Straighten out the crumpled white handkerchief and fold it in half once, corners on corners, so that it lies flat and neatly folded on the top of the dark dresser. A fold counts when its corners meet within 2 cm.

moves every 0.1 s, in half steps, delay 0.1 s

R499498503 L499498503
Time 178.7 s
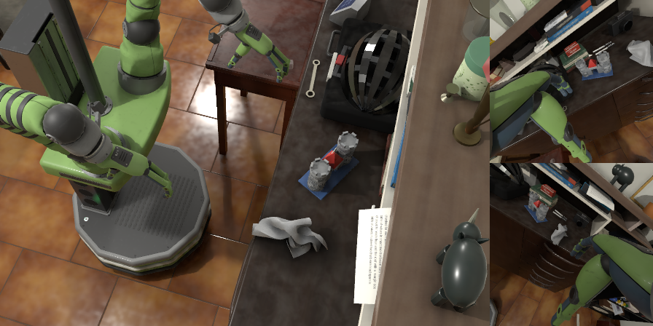C561 R445779389500600500596500472118t515472641i523610644m506610644e344758438 L513788478500600500404500528118t515527641i523390644m506390644e445750571

Ri499500500m500498500
Ri497500500m499475497
Ri495500500m498441479
Ri493500500m500431451
Rm502451448
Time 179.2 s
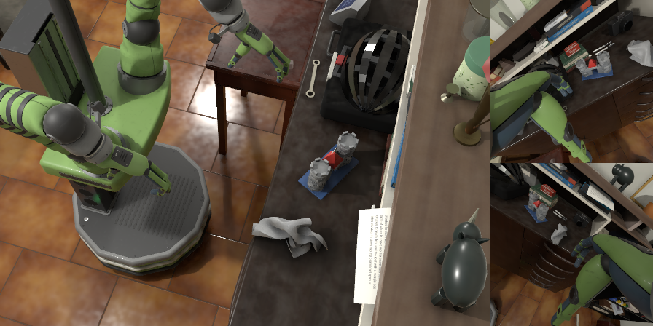C561 R445779389500600500596500472102t515472641i519610644m504567633e344758438 L513788478500600500404500528118t515527641i523390644m506390644e445750570

Rm502480460
hold
Rm500499492
Rt500501500i500499500
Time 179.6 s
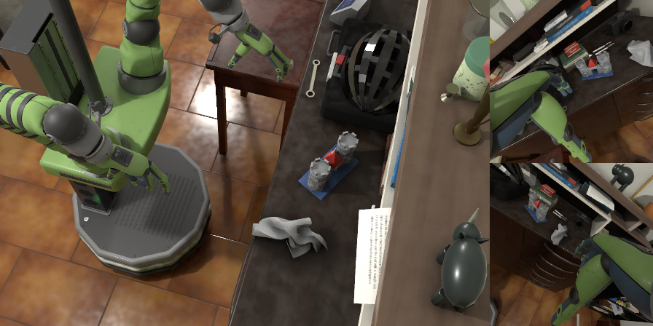C561 R445779389500600500596500472085t515472641i515610644m506534584e344758438 L513788478500600500404500528118t515527641i523390644m506390644e445750570

R507502500499496498500t500506502i500494500
R524506496498492497500t500511502i500488500
R552514491498482494500t500511504i500488500
R583522483497472492500t500512501i500488500
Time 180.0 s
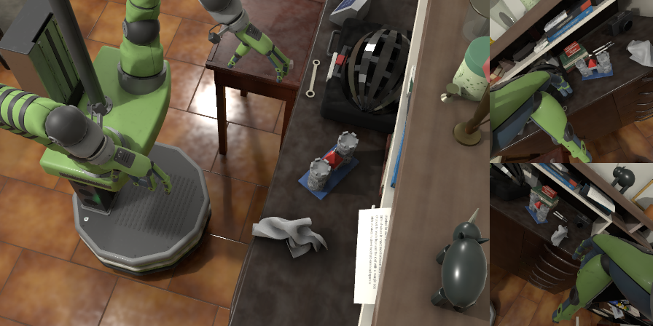C561 R447780389501600500597499475072t515480643i515602644m506534581e345758438 L513788478500600500404500528118t515527641i523390644m506390644e445750570

R604530479495466489500t500510500i500488500
R616534475494462487500t500506498i500488500
R619534476496462486500t500505499i500488500
R619532476496460486500t500506501i500488500
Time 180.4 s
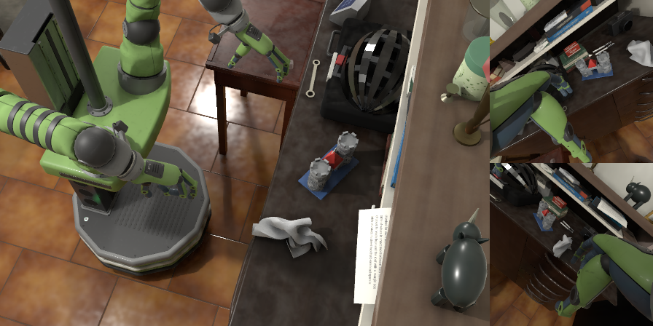C561 R466785384507600498600493495054t515491644i515587644m506534581e355756430 L513788478500600500404500528118t515527641i523390644m506390644e445750570

R619534476496460486500i500488500
R617534477494462484500t500508499i500495500
R618534474494462484500t500506500i500495500
R618534474494462484500t500509501i500497500
